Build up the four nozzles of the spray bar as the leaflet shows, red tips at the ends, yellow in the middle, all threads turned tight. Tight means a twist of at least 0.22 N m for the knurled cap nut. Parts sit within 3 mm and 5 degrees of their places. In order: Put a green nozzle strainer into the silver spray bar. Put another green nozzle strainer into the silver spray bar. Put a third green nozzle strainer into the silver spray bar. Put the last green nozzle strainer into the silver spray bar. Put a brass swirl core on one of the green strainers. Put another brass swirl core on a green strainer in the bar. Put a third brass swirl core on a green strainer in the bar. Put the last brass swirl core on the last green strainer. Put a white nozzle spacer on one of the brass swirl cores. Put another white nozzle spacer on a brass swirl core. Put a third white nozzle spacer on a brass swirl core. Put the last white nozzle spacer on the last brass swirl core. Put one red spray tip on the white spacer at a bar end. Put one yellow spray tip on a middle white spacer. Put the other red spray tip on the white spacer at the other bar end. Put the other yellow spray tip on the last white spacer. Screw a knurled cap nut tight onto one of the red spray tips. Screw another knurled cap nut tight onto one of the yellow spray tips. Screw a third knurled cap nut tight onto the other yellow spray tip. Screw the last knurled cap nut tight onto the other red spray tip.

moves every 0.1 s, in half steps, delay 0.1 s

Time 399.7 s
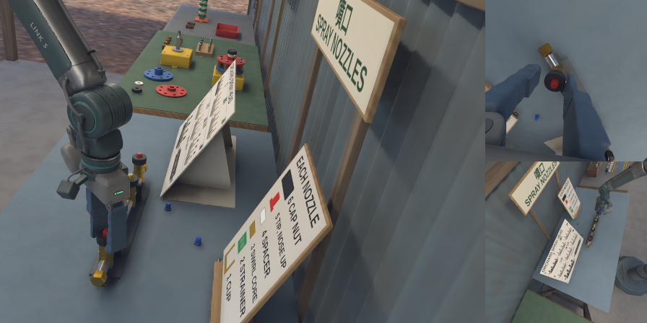C528 R454637406500600501423500563044e389509435

R492496484498382501500
R493498481500380500500
R498498481500380500500
R503496483500380500500
R508496490499398498500
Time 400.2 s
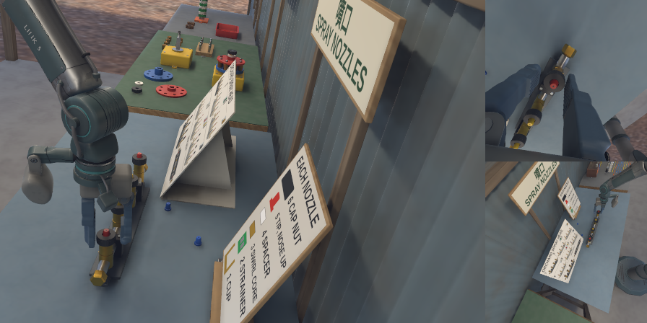C528 R453637401500600500407499464044e388509433

R507496497499430498500
R504496500497462499500
R501496502498484501500
hold
hold
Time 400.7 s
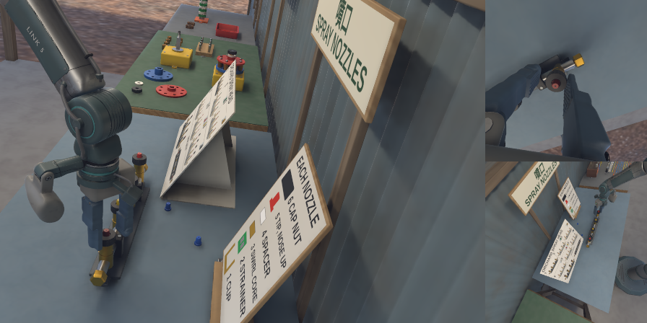C528 R455637400500600499432499426044e388511433

R499496503500502500476
hold
hold
hold
R497496503499504498500
R495498504501522497500
